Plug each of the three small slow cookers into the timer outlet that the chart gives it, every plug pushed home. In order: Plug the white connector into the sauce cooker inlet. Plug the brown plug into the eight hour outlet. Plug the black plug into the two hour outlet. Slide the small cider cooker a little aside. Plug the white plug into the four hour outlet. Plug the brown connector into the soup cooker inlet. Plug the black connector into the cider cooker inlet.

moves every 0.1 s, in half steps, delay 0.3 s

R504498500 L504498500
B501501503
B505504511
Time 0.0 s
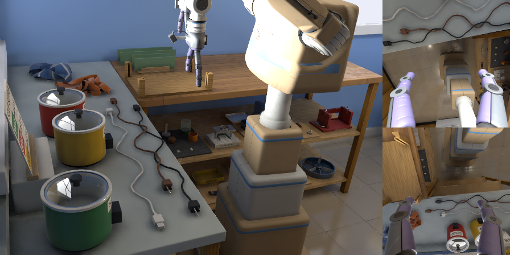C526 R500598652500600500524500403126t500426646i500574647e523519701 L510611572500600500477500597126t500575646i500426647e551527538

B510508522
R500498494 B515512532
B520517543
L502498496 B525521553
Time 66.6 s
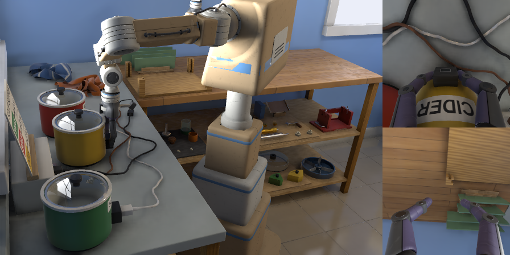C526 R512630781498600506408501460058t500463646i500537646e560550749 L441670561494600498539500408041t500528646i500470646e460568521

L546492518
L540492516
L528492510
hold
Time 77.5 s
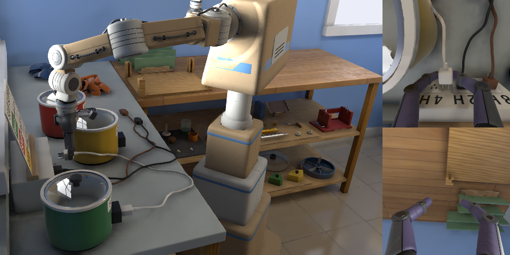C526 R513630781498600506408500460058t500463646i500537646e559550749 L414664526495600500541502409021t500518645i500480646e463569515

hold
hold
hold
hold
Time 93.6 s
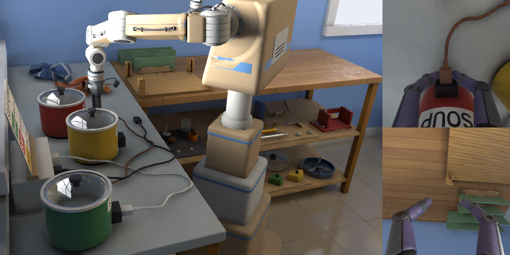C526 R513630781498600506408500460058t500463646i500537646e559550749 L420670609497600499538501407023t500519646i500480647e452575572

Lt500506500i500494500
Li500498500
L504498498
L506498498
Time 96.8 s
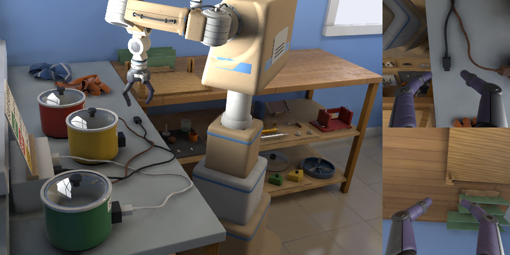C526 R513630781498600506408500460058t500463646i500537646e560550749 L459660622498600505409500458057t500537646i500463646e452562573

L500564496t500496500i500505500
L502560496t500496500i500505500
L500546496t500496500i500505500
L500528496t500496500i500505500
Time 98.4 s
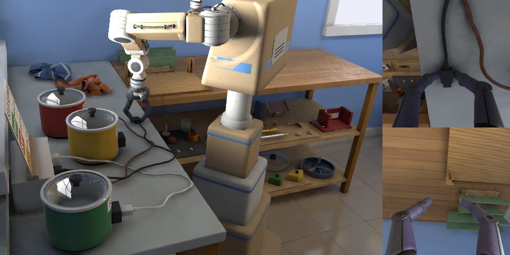C526 R513630781498600506408500460058t500463646i500537646e560550749 L458678622498600505409500458024t500521646i500481647e453576576

Lt500471485i500540475
hold
Li500541475
L500484494500492500500e498486498
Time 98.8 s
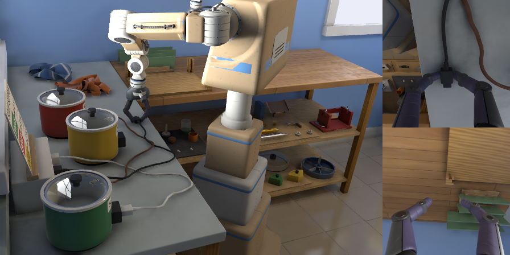C526 R513630781498600506408500460058t500463646i500537646e560550749 L458679622498600505409500458019t500519645i500483646e453576576

L496460486500478500500e494474488
L496440472500460500500e490466468
L500434454500444500500e488464456
L506446438500434500500e490472444
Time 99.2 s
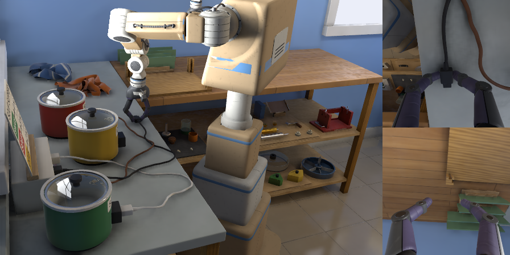C526 R513631781498600506408500460058t500463646i500537646e560550749 L458675621497600505412500452019t500519645i500483646e453573574

L513470426500430500500e492490440
L517484416500428500500e495498432
L521498406500426498500e499502430
L521494406500428500500e501500424
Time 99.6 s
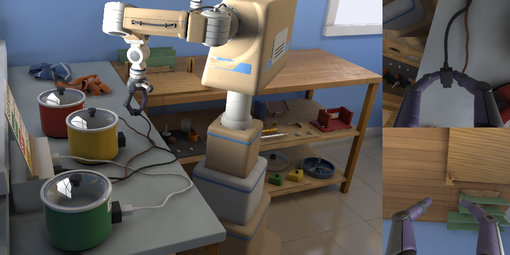C526 R513630781497600506408500460058t500463646i500537646e560549749 L458664610495600504442500419019t500519645i500483646e451567562

L525496402500428498500e509504422
L527500400498428498500
L525506404498432498500
L519516418500442500500
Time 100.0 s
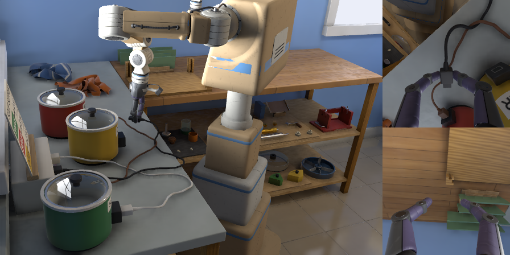C526 R513630781498600506408500460058t500463646i500537646e560550749 L463664590494600501491501400019t500519645i500483646e451568546

L514528438500458500500
L508526466498476498500
L504512486
L502500496500498500500
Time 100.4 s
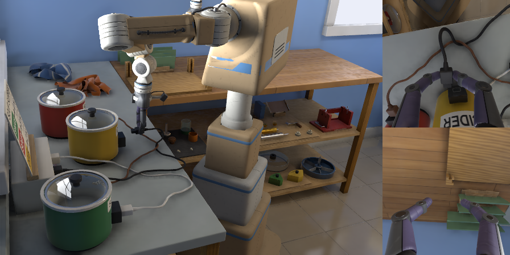C526 R513630781498600506408500460058t500463646i500537646e560550749 L466667573494600499532501405019t500519645i500483646e455571531

hold
hold
L502498498
hold
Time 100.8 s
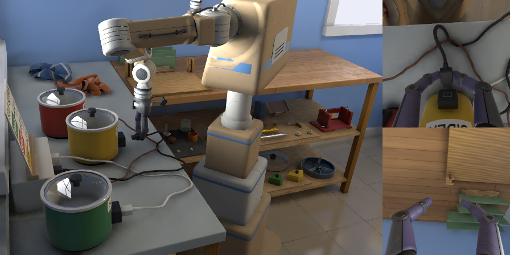C526 R513630781498600506408500460058t500463646i500537646e559550749 L467669572495600498537500407019t500519645i500483646e456572529

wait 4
L490500494498502504500
L480502490496502508500
L478502490496502508500
L482500490
L486498492
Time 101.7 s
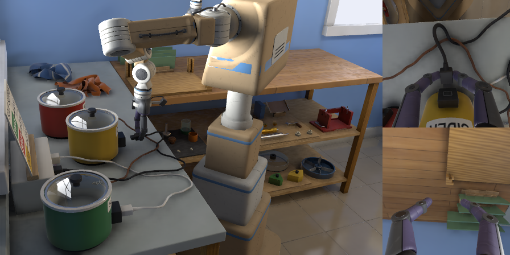C526 R513630781498600506408500460058t500463646i500537646e559550749 L464670571493600497536500407019t500519645i500483646e455572530

L488498492
L488498494
L488498494
hold
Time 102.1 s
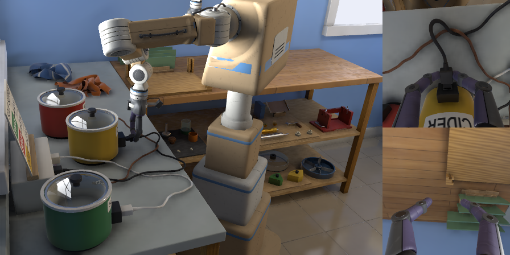C526 R513630781498600506408500460058t500463646i500537646e560550749 L461670569491600496535500407019t500519645i500483646e456572528

hold
hold
L484498490
L472498486
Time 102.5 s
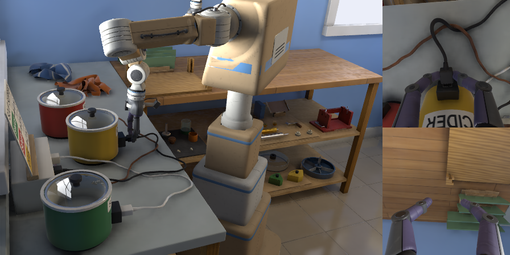C526 R513630781498600506408500460058t500463646i500537646e559550749 L459670569491600496536500407019t500519645i500483646e456572527

L476496488
hold
hold
hold
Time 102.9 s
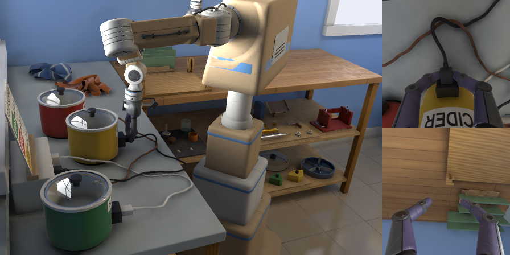C526 R513630781498600506408500460058t500463646i500537646e559550749 L457670568492600496535500406019t500519645i500483646e457571525

L496498498t500478490i500532483
L500498498t500492497i500512496
L502498498t500501500i500499500
Lt500503500i500497500
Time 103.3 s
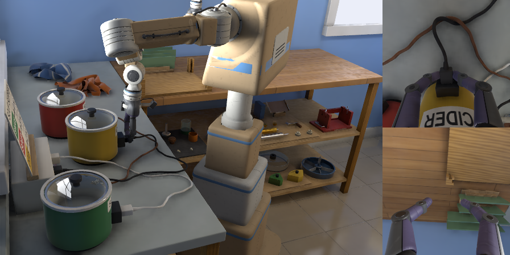C526 R513630781498600506408500460058t500463646i500537646e559550749 L457670568491600496535500406019t500519645i500483646e457572525

Lt500505500i500496500
Lt500509500i500491500
Lt500508501
L502496500t500504501
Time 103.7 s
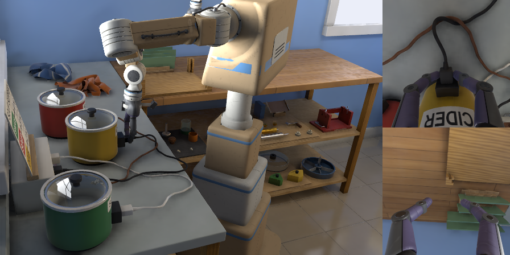C526 R513630781498600506408500460058t500463646i500537646e559550749 L457670568491600496535500406026t500522645i500480646e457572526

L502492500t500505501i500493501
L506472504t500516500i500483500
L510446510t500521500i500478500e494466510
Re492502498 L500416528500500498500t500517500e492444520
